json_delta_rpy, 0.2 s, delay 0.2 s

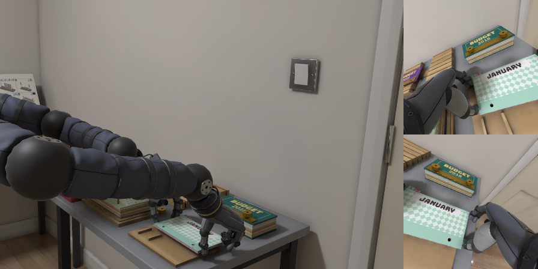R 603 -410 26, -2 21 -98, 100 3 -1, 49, tips 13 15 124, 23 79 125, 6 79 125, -10 40 66, -21 39 59. L 570 -213 26, 6 -20 -98, -95 -30 0, 50, tips 13 -15 124, 23 -80 125, 6 -79 125, -10 -40 66, -22 -39 60. Base. Camera 104 -1150 482, 50 84 -21, 86 -51 4

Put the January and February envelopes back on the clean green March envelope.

{"right": {"position": {"x": -0.2, "y": 0.4, "z": 1.0}, "grip": 0.53, "thumb": {"thumb_x": 1.0, "thumb_y": 0.0, "thumb_z": 1.0}, "index": {"index_x": 0.3, "index_y": 1.0, "index_z": 0.0}}, "left": {"grip": 0.53}}
